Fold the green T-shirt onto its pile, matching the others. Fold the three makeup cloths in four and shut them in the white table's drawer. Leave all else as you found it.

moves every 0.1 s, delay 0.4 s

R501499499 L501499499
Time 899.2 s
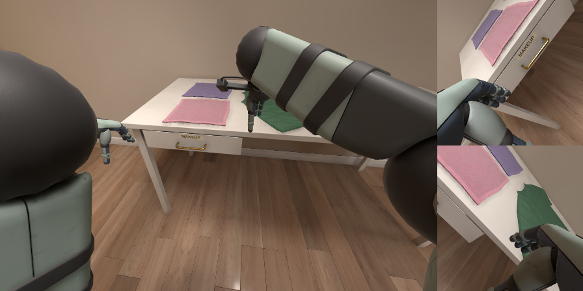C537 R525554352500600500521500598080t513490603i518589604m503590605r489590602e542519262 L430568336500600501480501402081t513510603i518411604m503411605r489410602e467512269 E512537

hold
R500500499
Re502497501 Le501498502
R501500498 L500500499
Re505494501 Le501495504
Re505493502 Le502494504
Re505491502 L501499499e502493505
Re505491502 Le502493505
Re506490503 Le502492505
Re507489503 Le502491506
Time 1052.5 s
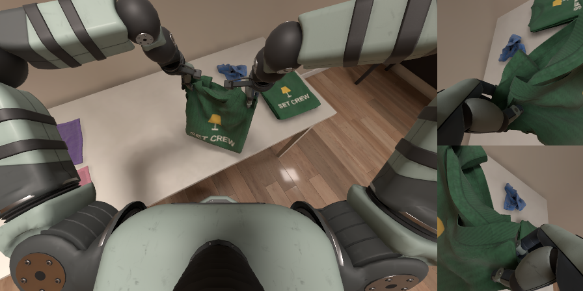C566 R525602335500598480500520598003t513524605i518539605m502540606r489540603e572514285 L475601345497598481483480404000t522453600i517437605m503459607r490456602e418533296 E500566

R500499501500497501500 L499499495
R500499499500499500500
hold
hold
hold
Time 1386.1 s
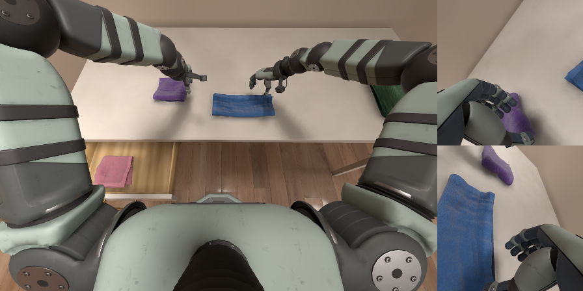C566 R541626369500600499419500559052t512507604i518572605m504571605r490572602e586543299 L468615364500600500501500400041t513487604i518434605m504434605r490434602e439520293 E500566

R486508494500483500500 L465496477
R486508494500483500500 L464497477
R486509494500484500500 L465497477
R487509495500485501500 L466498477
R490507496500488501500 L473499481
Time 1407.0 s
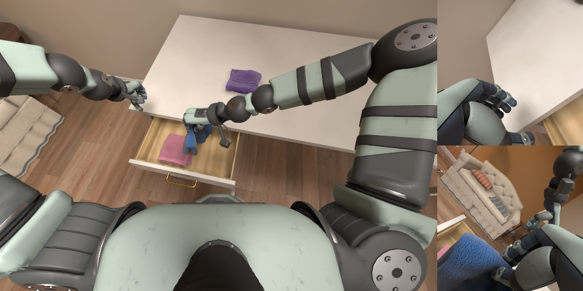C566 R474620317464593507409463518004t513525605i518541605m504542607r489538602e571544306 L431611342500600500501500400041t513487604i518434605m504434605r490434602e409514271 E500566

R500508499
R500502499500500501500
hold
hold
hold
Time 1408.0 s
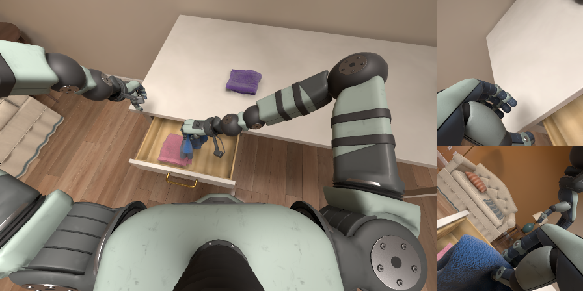C566 R470632317458591508411458518004t513525605i518541605m502542607r489538602e568556310 L431611342500600500501500400041t513487604i518434605m504434605r490434602e409514271 E500566

R501499500
hold
R501499499
hold
hold
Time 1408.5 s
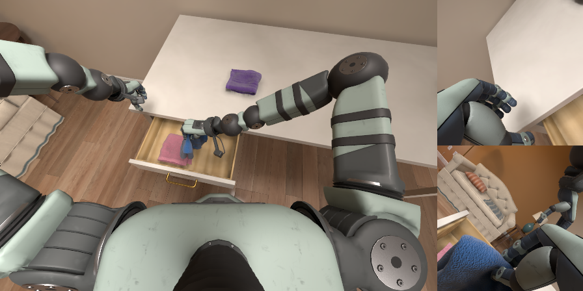C566 R470632317458591508411458518004t513525605i518541605m502542607r489538602e568556310 L431611342500600500501500400041t513487604i518434605m504434605r490434602e409514271 E500566

hold
hold
hold
hold
hold
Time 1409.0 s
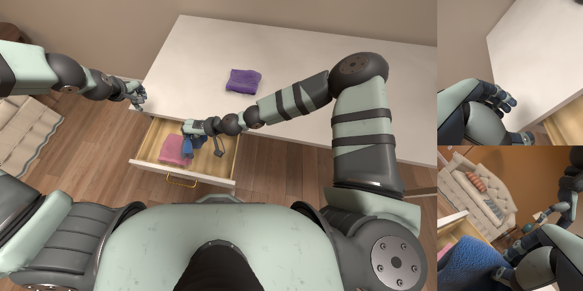C566 R470632317458591508411458518004t513525605i518541605m502542607r489538602e568556310 L431611342500600500501500400041t513487604i518434605m504434605r490434602e408514271 E500566

hold
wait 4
R498498500
R494497500
R490496501
R486495502500500501500
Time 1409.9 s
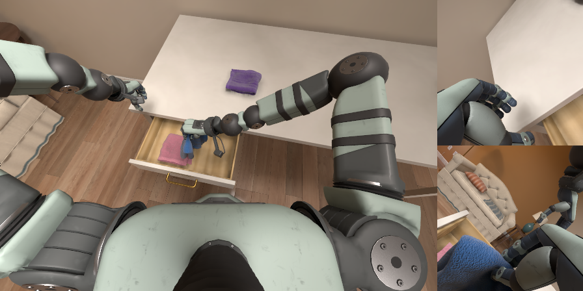C566 R470632317458591508411458518004t513525605i518541605m502542607r489538602e568556310 L431611342500600500501500400041t513487604i518434605m504434605r490434602e408514271 E500566

R484496502
R485497502501500501500
R485498503501500501500e488506502
R485500502500500501500e488508502
R485502502500500502500e487508502
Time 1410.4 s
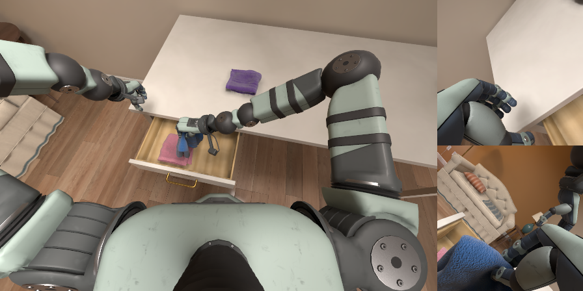C566 R464630318458590508412457518004t513525605i518541605m502542607r489538602e563555311 L431611342500600500501500400041t513487604i518434605m504434605r490434602e409514271 E500566

R485503502e487509502
R488506501e490511502
R492510501
R500511500500500499500
R507512498500500497500
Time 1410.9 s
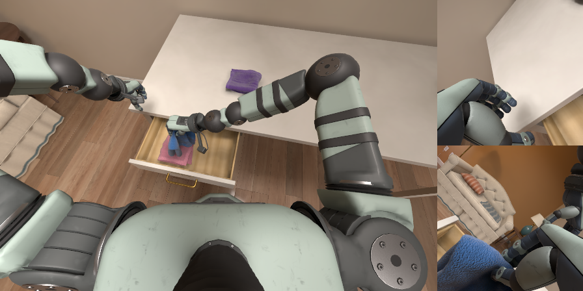C566 R455631320456589509412455518004t513525605i518541605m502542607r489538602e556559312 L431611342500600500501500400041t513487604i518434605m504434605r490434602e409514271 E500566

R511511497500500496500
R513509496499500496500
R515507496499500495500
R515506496499500495500
R515505496499500495500
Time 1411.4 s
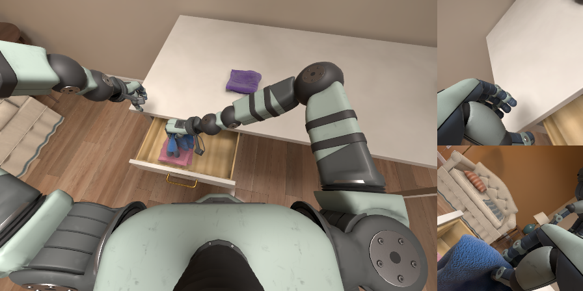C566 R455638320460591508411459518004t513525605i518541605m502542607r489538602e554562312 L431612342500600500501500400041t513487604i518434605m504434605r490434602e409515271 E500566

R516504496499500495500
R516504496499500495500
R516505497499500495500
R516506496499500495500
R516505496499500496500
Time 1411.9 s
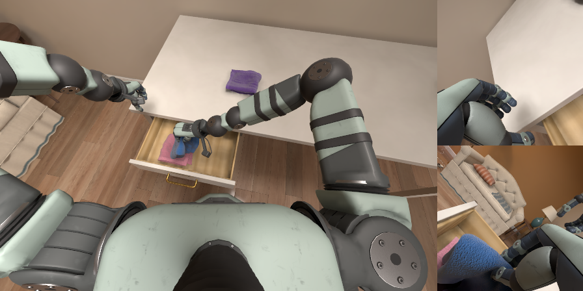C566 R464642318468595506407468519004t513524605i518541605m502542606r489538602e556559312 L431612342500600500501500400041t513487604i518434605m504434605r490434602e409515271 E500566

R515505496499500496500
R515506496499500495500
R515507496499500495500
R514507496499500496500
R514508496500500496500
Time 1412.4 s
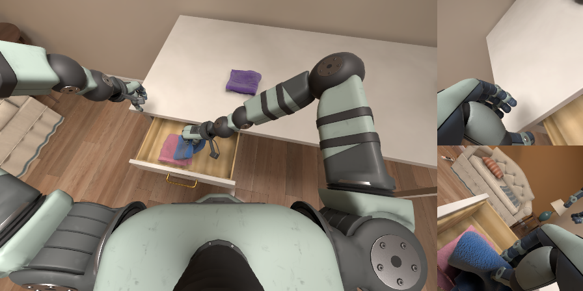C566 R472645317476597505405476519004t513524605i518541605m502541606r489538602e559556311 L431612342500600500501500400041t513487604i518434605m504434605r490434602e408515271 E500566

R514508497500500496500
R513509497499500496500e505504500
R513510496499500496500
R510508497499500497500
R508505498500500497500
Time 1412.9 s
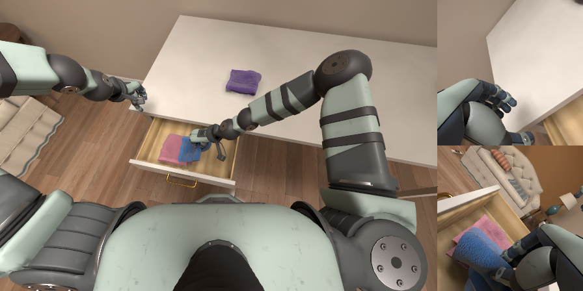C566 R480649315484599503403484520004t513524605i518541605m502541606r489538602e561555311 L431612342500600500501500400041t513487604i518434605m504434605r490434602e408515271 E500566

R504502498
hold
hold
hold
hold
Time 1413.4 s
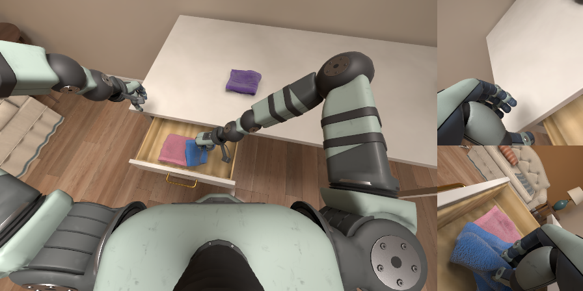C566 R484653314490599502403490520004t513524605i518541605m502541606r489538602e562556311 L431612342500600500501500400041t513487604i518434605m504434605r490434602e408515271 E500566

hold
hold
R501495500499498500500
R500490500498496500500
R498485501497495501500
R496481501496494501500
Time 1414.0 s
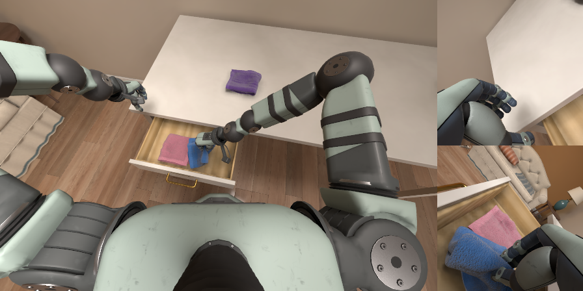C566 R484653314490599502403490520004t513524605i518541605m502541606r489538602e562556311 L431612342500600500501500400041t513487604i518434605m504434605r490434602e408515271 E500566

R494479501496493500500
R492480501495492500500
R491481502495491501500
R491483503495491501500
R490483503494491501500
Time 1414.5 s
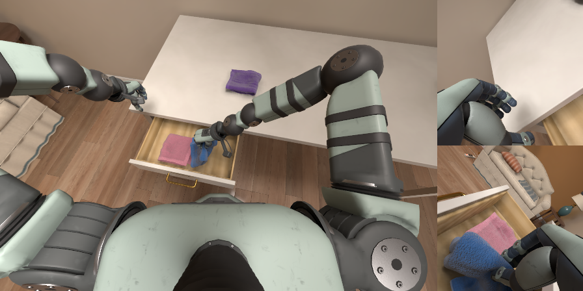C566 R483646315489599496401489512004t513524605i518541605m502541606r489538602e562550309 L431612342500600500501500400041t513487604i518434605m504434605r490434602e408515271 E500566

R488483503494491501500
R487484504495490501500
R485486504495490501500
R484491504494490501500
R483495504494490502500
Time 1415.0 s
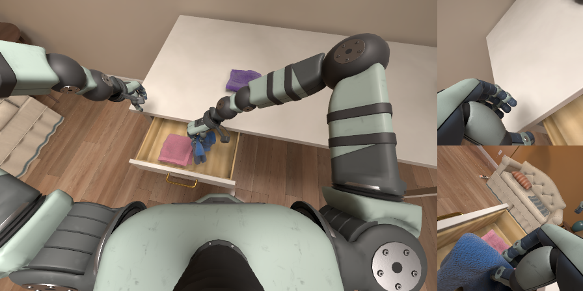C566 R477636316489598484401489497004t514524605i518541605m503541606r489538602e558547309 L431612342500600500501500400041t513487604i518434605m504434605r490434602e408515271 E500566

R482497504494491503500
R481499505494491503500
R481500505495491503500
R481500504495491503500
R485500503496493502500
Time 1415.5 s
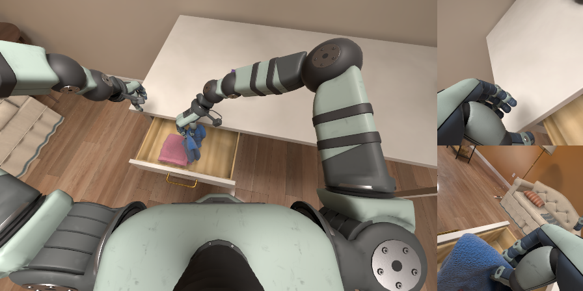C566 R468631319491595472403485480004t514524605i518541605m503541606r489538602e548553310 L431612342500600500501500400041t513487604i518434605m504434605r490434602e409515271 E500566

R490499502497495501500
R495499501
Rt502537482
R502499499
hold
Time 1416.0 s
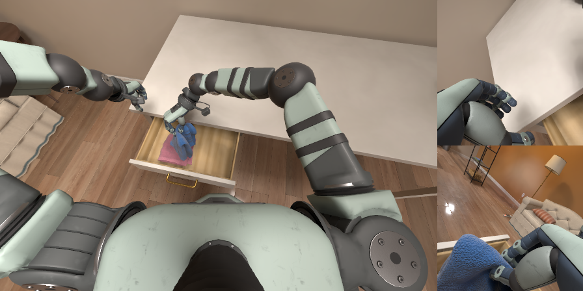C566 R458631321492592461408478467004t515524605i518541605m503540606r489538602e536564310 L431612342500600500501500400041t513487604i518434605m504434605r490434602e409515271 E500566

hold
hold
hold
hold
hold
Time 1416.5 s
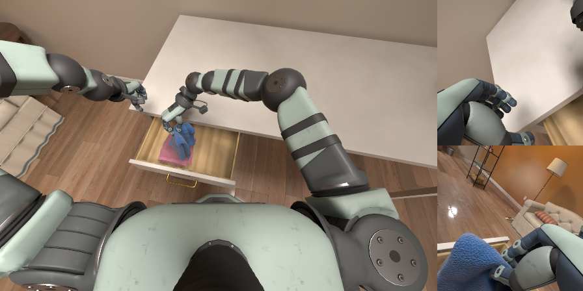C566 R457631321492592460409478466004t515524605i518541605m503540606r489538602e535564310 L431612342500600500501500400041t513487604i518434605m504434605r490434602e409515271 E500566

hold
hold
hold
hold
hold
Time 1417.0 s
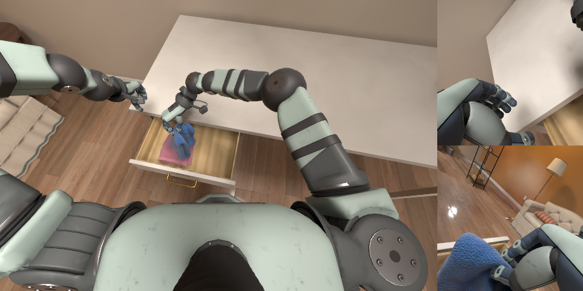C566 R457631321492592461409478466004t515524605i518541605m503540606r489538602e535564310 L431612342500600500501500400041t513487604i518434605m504434605r490434602e409515271 E500566

hold
hold
hold
hold
hold
